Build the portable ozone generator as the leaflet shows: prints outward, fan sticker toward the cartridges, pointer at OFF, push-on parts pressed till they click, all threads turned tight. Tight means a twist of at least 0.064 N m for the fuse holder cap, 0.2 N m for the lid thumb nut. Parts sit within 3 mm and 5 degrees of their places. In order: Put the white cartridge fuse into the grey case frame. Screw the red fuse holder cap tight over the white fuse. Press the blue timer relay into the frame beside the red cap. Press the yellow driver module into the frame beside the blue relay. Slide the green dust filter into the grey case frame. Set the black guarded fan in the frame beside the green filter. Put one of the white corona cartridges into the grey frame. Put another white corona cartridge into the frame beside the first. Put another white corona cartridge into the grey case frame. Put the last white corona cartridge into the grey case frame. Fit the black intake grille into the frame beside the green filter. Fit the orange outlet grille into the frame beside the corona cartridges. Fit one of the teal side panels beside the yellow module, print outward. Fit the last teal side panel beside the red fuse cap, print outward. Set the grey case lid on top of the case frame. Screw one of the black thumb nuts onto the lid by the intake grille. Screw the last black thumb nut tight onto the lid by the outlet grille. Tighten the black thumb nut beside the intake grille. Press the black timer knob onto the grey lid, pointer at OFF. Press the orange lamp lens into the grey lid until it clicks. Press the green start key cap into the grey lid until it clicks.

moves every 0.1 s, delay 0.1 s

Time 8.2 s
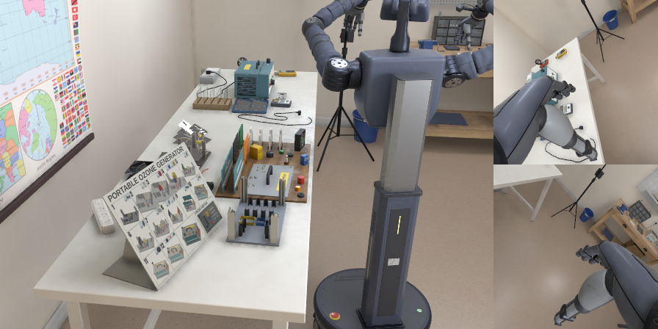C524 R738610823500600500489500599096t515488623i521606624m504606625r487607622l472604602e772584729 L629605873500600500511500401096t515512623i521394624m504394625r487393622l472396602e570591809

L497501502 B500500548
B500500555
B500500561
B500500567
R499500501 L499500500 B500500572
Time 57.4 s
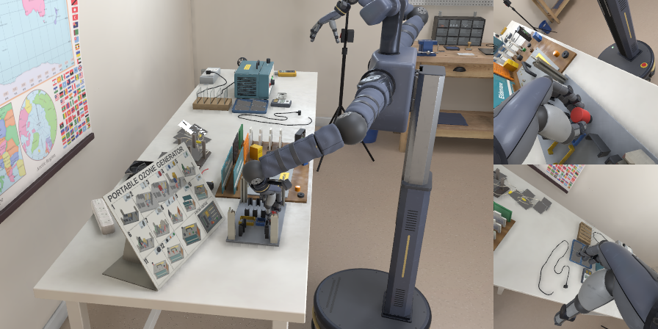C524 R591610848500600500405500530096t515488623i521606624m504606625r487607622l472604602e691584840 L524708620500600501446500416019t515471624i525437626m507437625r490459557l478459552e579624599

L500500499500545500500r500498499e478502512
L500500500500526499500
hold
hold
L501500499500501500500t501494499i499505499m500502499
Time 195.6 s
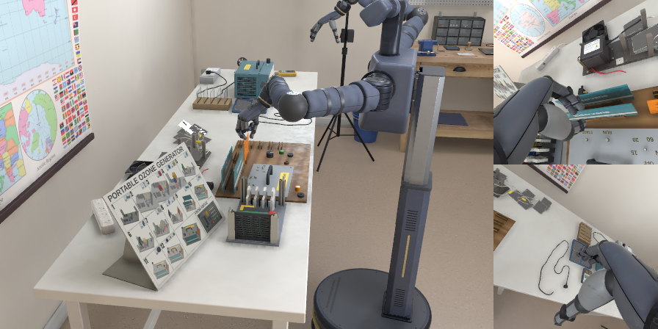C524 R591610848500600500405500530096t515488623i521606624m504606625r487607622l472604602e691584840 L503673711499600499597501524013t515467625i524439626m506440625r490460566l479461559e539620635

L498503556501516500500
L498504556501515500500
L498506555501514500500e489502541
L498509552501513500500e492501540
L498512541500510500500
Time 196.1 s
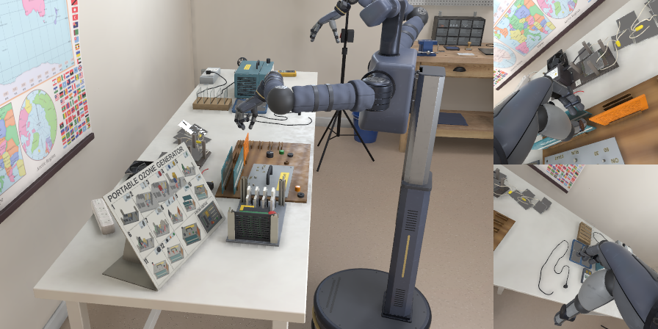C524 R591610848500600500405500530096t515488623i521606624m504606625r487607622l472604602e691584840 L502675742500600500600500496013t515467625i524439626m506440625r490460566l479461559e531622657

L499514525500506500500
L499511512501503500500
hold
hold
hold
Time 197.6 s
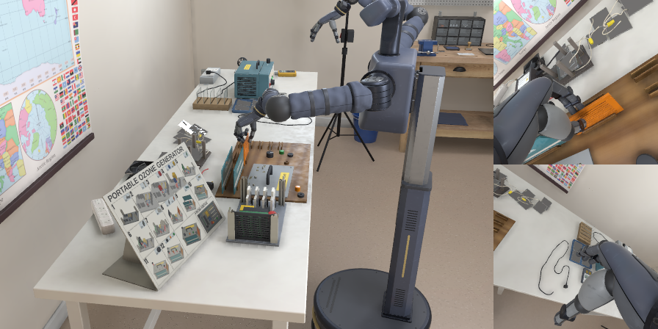C524 R591610848500600500405500530096t515488623i521606624m504606625r487607622l472604602e691584840 L501695751500600500599500487013t515467625i524439626m506440625r490460566l479461559e530632668

hold
Lt500494500i500506500m500505500
hold
Lt500494500i500506500m500505500
Lt500494500i500506500m500505500
L500496500t500499500i500503500m500505500e499493501
L500489500t500495498i499503498m500501499e499490500
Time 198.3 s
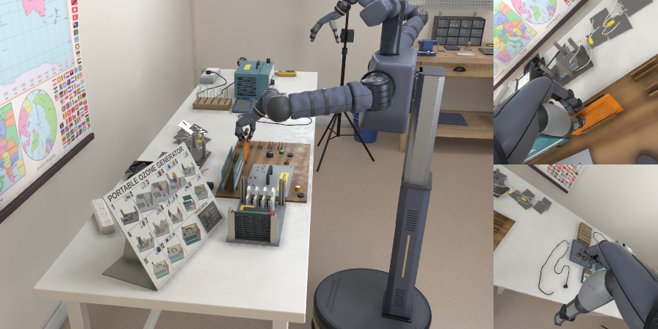C524 R591610848500600500405500530096t515488623i521606624m504606625r487607622l472604602e691584840 L501695751500600500599500487002t515462625i524445626m506445626r490460566l479461559e530632668

L500482500t501488495i498506497m500503497r500500498l500500499
L500477500t502480492i498507496m499505496r500500497l501500497
L500470500t502480492i498509496m499507496
L500461499t502482493m499508496r500500497l501499497
Re500500500 L500454497500501500500t502483494r500500497l501499497e500476495
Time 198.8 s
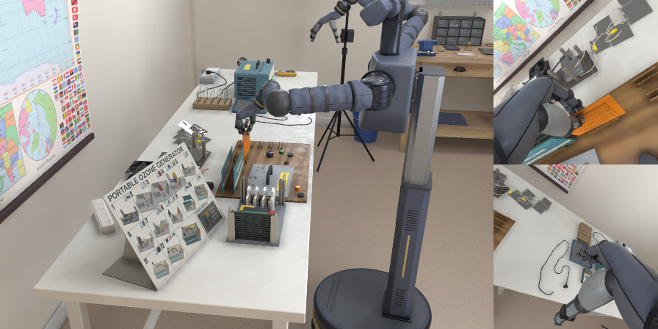C524 R591610848500600500405500530096t515488623i521606624m504606625r487607622l472604602e691584840 L501685751500600500599500487000t515460624i524446626m506445625r490460563l479461557e530627667

L501451494500502500500e501473492
L503459484500507500500r500500497l500500498
L506475467500513500500l500500498
L507489456500518500500r500499497l500500498
L507495454500519500500
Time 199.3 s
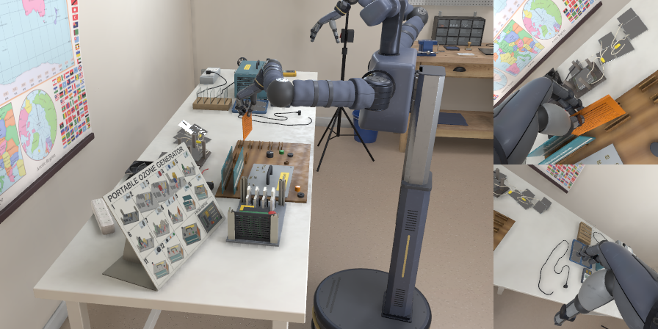C524 R591611849500600500405500530096t515488623i521606624m504606625r487607622l472604602e691584840 L502664744499600500597501477000t515460624i524446626m506445625r490460559l479460554e532616656

L507497457500519500500
L506497461500519500500r499499498l500499499e525500449
L506498464500519500500
L506498465500519500500
L506498464501519500500
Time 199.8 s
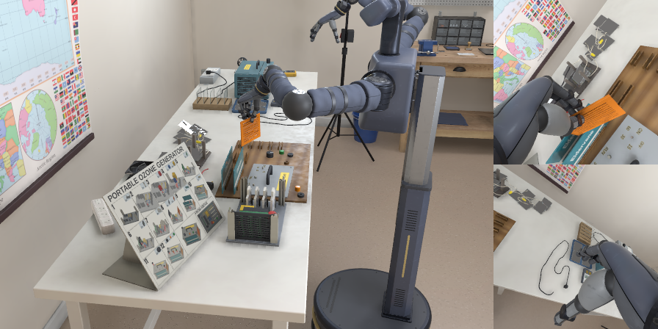C524 R591610848500600500405500530096t515488623i521606624m504606625r487607622l472604602e691584840 L506662721499600501583501444000t515460624i524446626m506445625r490459557l479459552e544617628

L505499463501518500500t503483493r500498499l500499499
L506500464500519500500
L506499465500519500500
L505499466500519500500
L505500466500519500500
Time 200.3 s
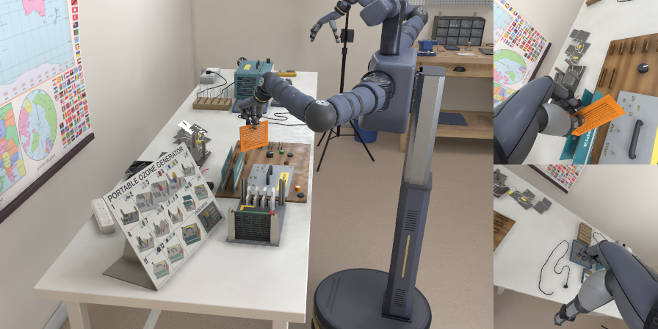C524 R591610848500600500405500530096t515488623i521606624m504606625r487607622l472604602e691584840 L509661702499600502559502419000t515460624i524446626m506445625r490457556l478458551e560620610

L506500464501519500500
L506500463501519500500
L506501463500519500500
L506501463500520500500
L506501461500520500500
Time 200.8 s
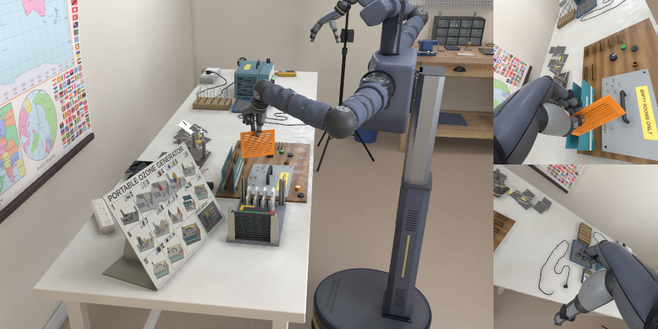C524 R591610848500600500405500530096t515488623i521606624m504606625r487607622l472604602e691584840 L512661683499600504528504404000t515460624i524446626m506445625r490457556l478458550e572621602

L506502459500519500500
L506503458500518500500
L507505458500518499500
L506508465500514499500
L503512479500509500500
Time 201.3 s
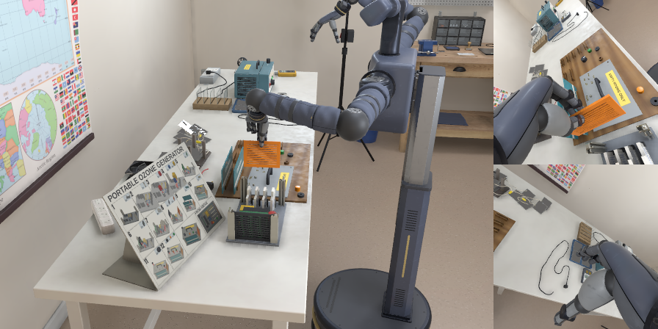C524 R591610848500600500405500530096t515488623i521606624m504606625r487607622l472604602e691584840 L516662661500600505494505400000t515460624i524446626m506445625r490457556l478458550e580621598

L501511491499504500500
hold
L500501500
hold
hold
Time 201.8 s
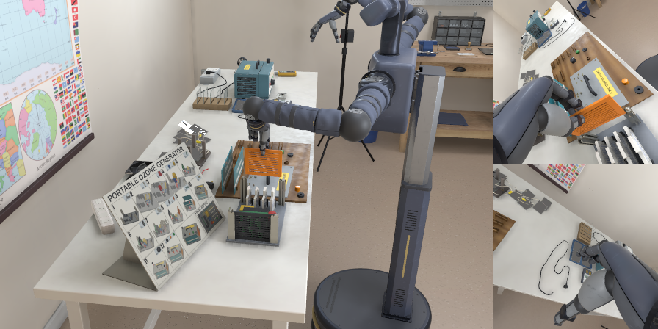C524 R591610848500600500405500530096t515488623i521606624m504606625r487607622l472604602e691584840 L517666655501600505486505401000t515460624i524446626m506445625r490457556l478458550e581622598

L500501500500499500500
L500503501501497500500
L500504502501496500500
L500504502501497500500
hold
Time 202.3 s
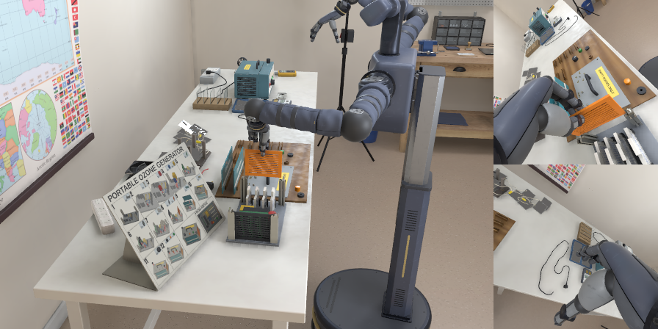C524 R591610848500600500405500530096t515488623i521606624m504606625r487607622l472604602e691584840 L517668656501600506490506401000t515460624i524446626m506445625r490457556l478458550e582622598

hold
hold
L500503499500499500500
L500506499
L500507500
L499506500
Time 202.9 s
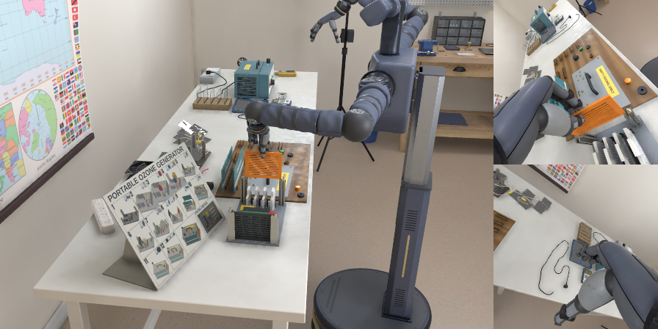C524 R591610848500600500405500530096t515488623i521606624m504606625r487607622l472604602e691584840 L517669656501600506491506401000t515460624i524446626m506445625r490457556l478458550e582622597

L499506500
L500505500
hold
L501501500
hold
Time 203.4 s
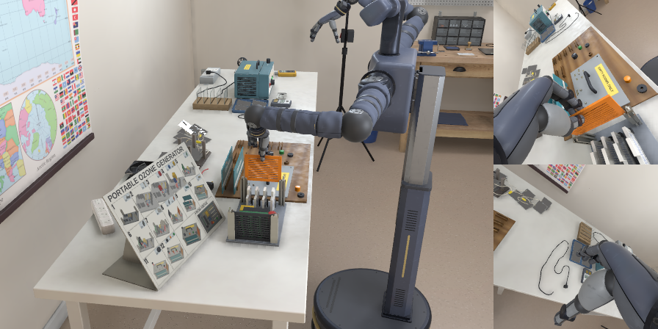C524 R591610848500600500405500530096t515488623i521606624m504606625r487607622l472604602e691584840 L517672656501600506491506401000t515460624i524446626m506445625r490457556l478458550e582622597

hold
L500508500
L500517500
L500524500
L500527500
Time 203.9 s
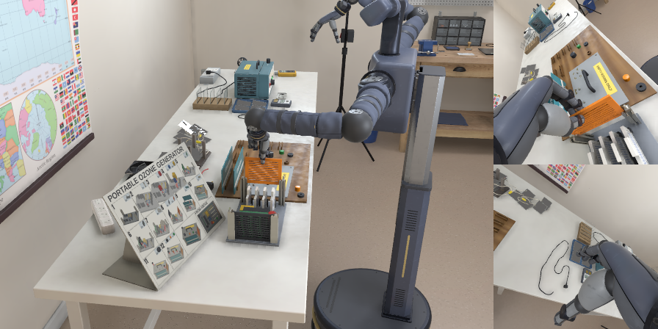C524 R591610848500600500405500530096t515488623i521606624m504606625r487607622l472604602e691584840 L517676656501600506491506401000t515460624i524446626m506445625r490457556l478458550e582622598

L500528500t503484494i497510496m500509496
L500527500
L500524500
L500519500
L501514500
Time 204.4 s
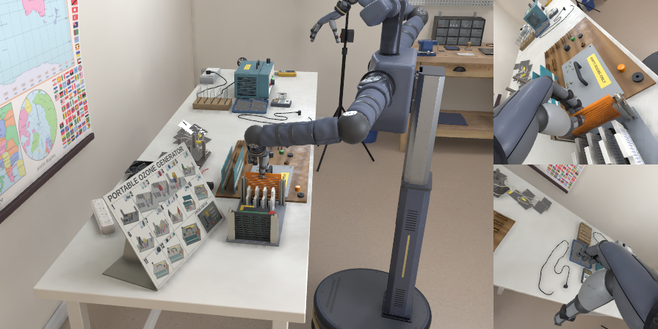C524 R591610848500600500405500530096t515488623i521606624m504606625r487607622l472604602e691584840 L517690656501600506491506401000t515460624i523446626m507445625r490457556l478458550e580624598

L500509500
L500504500
L500501500
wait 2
Lt502492497i499505498m499504498
Lt499500500i500501500m500501500
Lt500501500i500498500m500498500
Lt500502500i500497500m500497500
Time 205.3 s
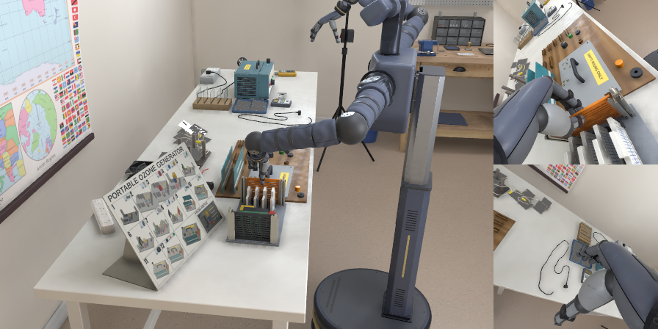C524 R591610848500600500405500530096t515488623i521606624m504606625r487607622l472604602e691584840 L517694656501600506491506401000t515461624i523446626m507445625r490457556l478458550e579624599

Lt500503500i500496500m500496500
Lt500505500i500494500m500495500r500501502l500501501
Lm500497500r500504503l501502505
Lr500501505l500501504
Li501499500r500501504l501502504
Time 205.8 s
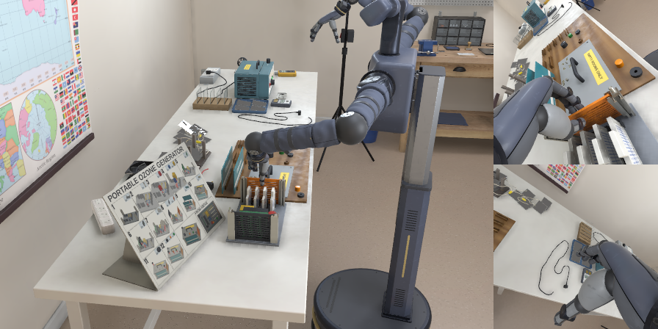C524 R591610848500600500405500530096t515488623i521606624m504606625r487607622l472604602e691584840 L517695656501600506491506401011t514466624i523440626m507439625r490458557l478459552e579624599

Lr500500507l500501504
L500495500r500501505l501501504
L500486500r500500504l500500503
L498478501500504500500
L494475503500511500500r500500501l500500501
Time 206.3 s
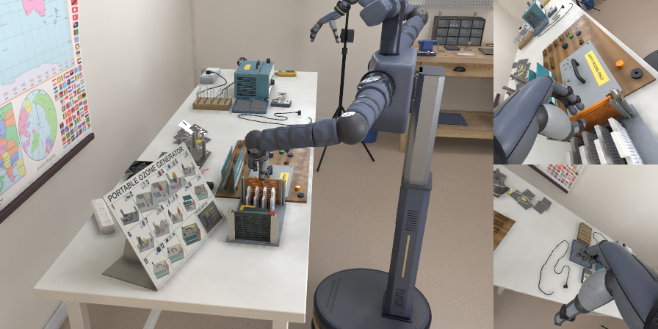C524 R591610848500600500405500530096t515488623i521606624m504606625r487607622l472604602e691584840 L516692656500600506491506401013t515467624i524439626m507439625r490460565l479461558e579624599

L487476507500516500500
L481480511499518500500
L479484513499519500500
L480488514499520500500
L481490515499520500500
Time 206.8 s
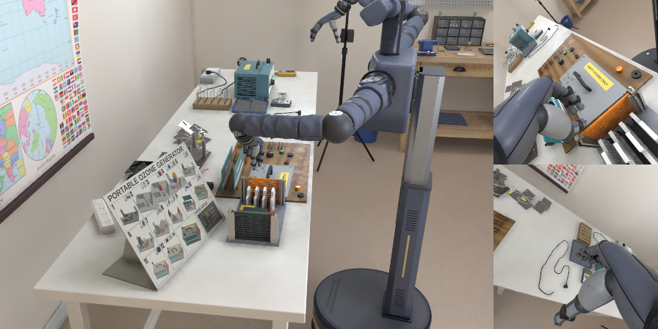C524 R591610848500600500405500530096t515488623i521606624m504606625r487607622l472604602e691584840 L509680660502600505464505407013t515467624i524439626m507439625r490460566l478461559e567626605

L483492516499519501500
L484493516499519501500
L486494517499519500500e472498529
L487496518499519500500e474497530
L488497518499520501500e475497531
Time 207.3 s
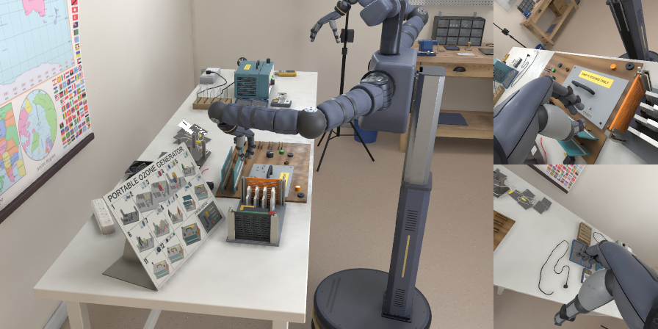C524 R591610848500600500405500530096t515488623i521606624m504606625r487607622l472604602e691584840 L500676668503600503433504426013t515467624i524439626m507439625r490460566l478461559e550627620

L490497519499520501500
L492497520499519501500
L493499520499519501500
L494500521499519501500
L495500523499519501500
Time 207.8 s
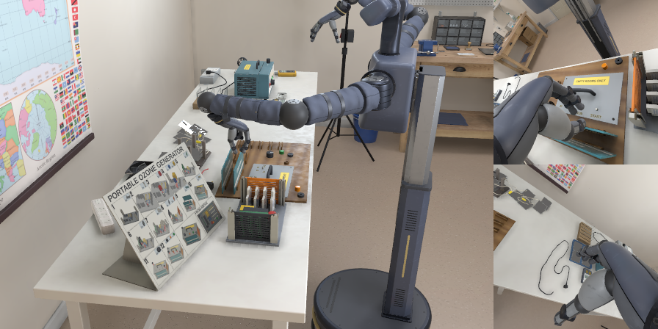C524 R591610848500600500405500530096t515488623i521606624m504606625r487607622l472604602e691584840 L495675678502600501411502455013t515467624i524439626m507439625r490460566l478461559e539626636

L497501524500519501500e488493528
L499503525500519500500e490488528
L500504527500519501500e490488529
L502507528500519501500e491493529
L503511526500518501500e494501526
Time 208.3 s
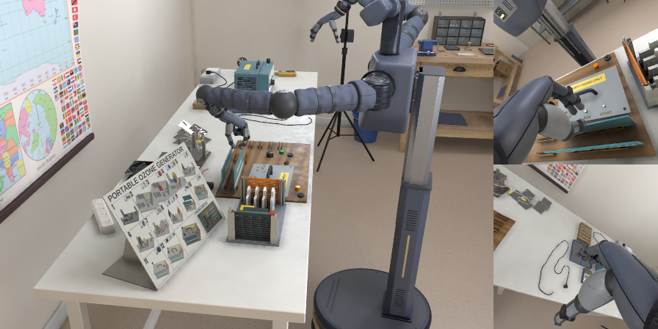C524 R591610848500600500405500530096t515488623i521606624m504606625r487607622l472604602e691584840 L493676692501600500401501489013t515467624i524439626m507439625r490460566l478461559e533622652

L503513520500515501500
L502514512500510500500
L501510504500505500500
L501505500
hold
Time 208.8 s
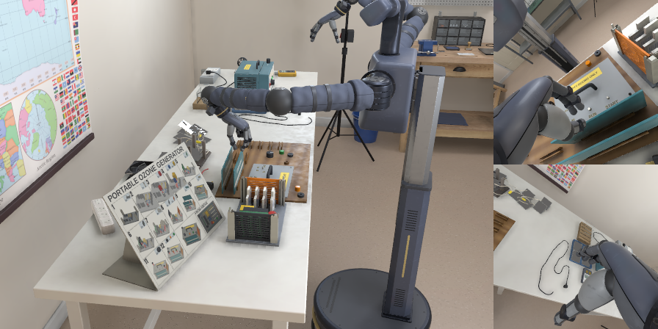C524 R591610848500600500405500530096t515488623i521606624m504606625r487607622l472604602e691584840 L494682701500600500401500512013t515467624i524439626m507439625r490460566l478461559e530624661

hold
hold
L500506501
L499513500
L499518500500501500500
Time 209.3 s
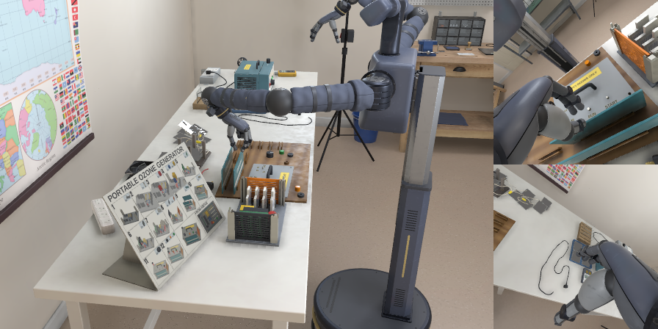C524 R591610848500600500405500530096t515488623i521606624m504606625r487607622l472604602e691584840 L495683701500600500401500512013t515467624i524439626m507439625r490460566l478461559e531625661

L499520500
L500521500
L500519500
L500515500
L500510500
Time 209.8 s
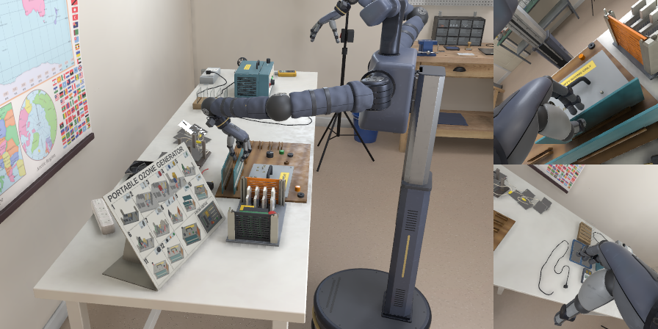C524 R591610848500600500405500530096t515488623i521606624m504606625r487607622l472604602e691584840 L494694701500600500401500513013t515467624i524439626m507439625r490460566l478461559e531630663

L500506500
hold
hold
hold
Lt500495500i500506500m500505500
hold
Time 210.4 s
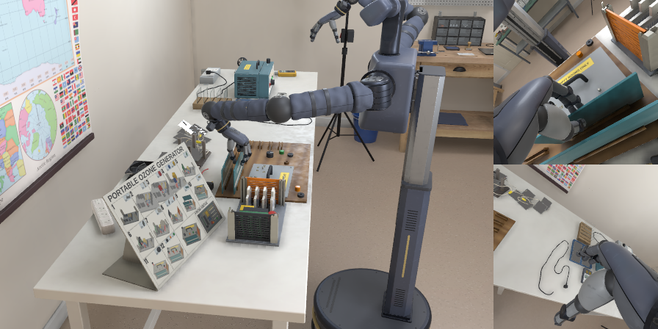C524 R591610848500600500405500530096t515488623i521606624m504606625r487607622l472604602e691584840 L494697701500600500401500513012t515467624i524439626m507439625r490460566l478461559e531632664

Lt500495500i500507500m500505500
Lt500495500i500507500m500505500
Lt500495500m500505500
Lt501496498i499503498m499501499
Lt501489496i498505497m499503498r500500498l501500499
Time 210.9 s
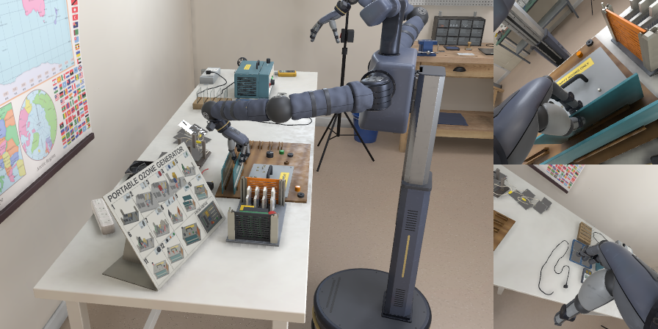C524 R591610848500600500405500530096t515488623i521606624m504606625r487607622l472604602e691584840 L494697701500600500401500513001t515462625i525447627m507446626r490460566l478461559e531632664

Lt502483493i497508496m499505496r500500497l501500497
L500495500t502482493i498509496m499507496
L500487500i498510496r500500497e500491497
L500480500m500507497r500500497l501499497e499487497
L501477500e499486497
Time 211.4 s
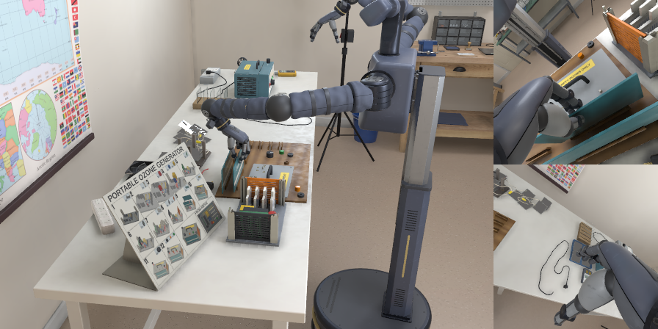C524 R591610848500600500405500530096t515488623i521606624m504606625r487607622l472604602e691584840 L494693701500600500401500513000t515460624i524446626m506446625r490460562l479461556e531630663

L501469500r500500497
L500460500m499508496r500500497l500500498
L500458499500496500500
L500464497500489500500e502481491
L500472494500484499500r500499498l500499499e503478489
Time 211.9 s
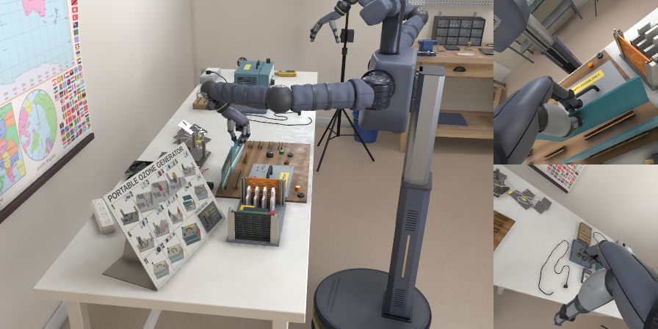C524 R591610848500600500405500530096t515488623i521606624m504606625r487607622l472604602e691584840 L494675700500600500400500509000t514460624i525447625m506446625r490460558l479460553e531622660

L500478491500481499500
L500481489500480499500
L500483487500481500500r499499499l500499499
L500485486500481500500
L500486485500481499500
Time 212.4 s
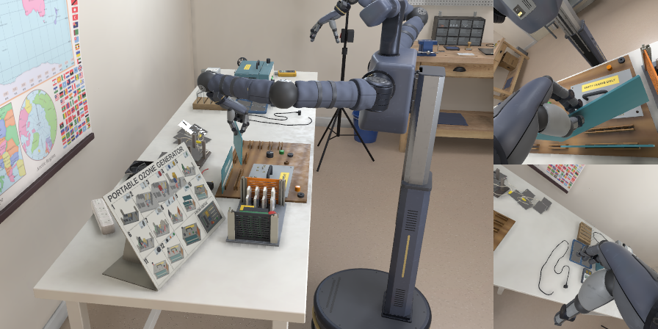C524 R591610848500600500405500530096t515488623i521606624m504606625r487607622l472604602e691585840 L494664695501600500403501474000t514460624i525447625m506446625r490459557l478459552e533615652

L500488485500481499500t503484494r500498499e510493477
L500490484500481500500
L500491484501481500500
L501492484501481499500
L501492483500481499500
